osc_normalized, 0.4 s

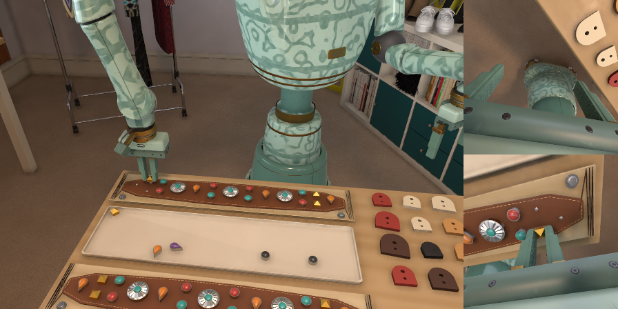R 74 -511 39, 0 0 -100, -59 -81 0, 15. L 408 172 101, 0 0 -100, 0 -100 0, 110. Base. Camera 845 -683 628, -73 39 -57, 48 88 -1

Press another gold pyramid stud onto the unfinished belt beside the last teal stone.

[-0.006, 0.006, -0.104, 0.000, 0.000, -0.014, 0.99, 0.000, 0.000, 0.000, 0.000, 0.000, 0.000, -1.00, 0.000, 0.000, 0.000]
